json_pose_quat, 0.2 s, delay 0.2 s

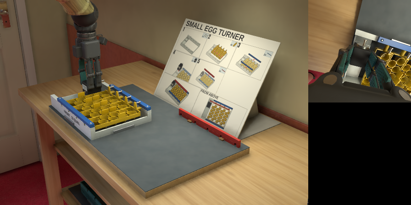R 803 -242 87, -1 0 -100, -33 -95 0, 43. Camera -108 -1208 573, 73 56 -40, 60 -80 -2
{"arm": {"position": [0.803, -0.242, 0.087], "rotation": [0.001, 0.986, -0.165, -0.003], "gripper": 0.043}}

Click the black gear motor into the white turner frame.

{"arm": {"position": [0.803, -0.241, 0.076], "rotation": [0.002, 0.986, -0.165, -0.001], "gripper": 0.034}}
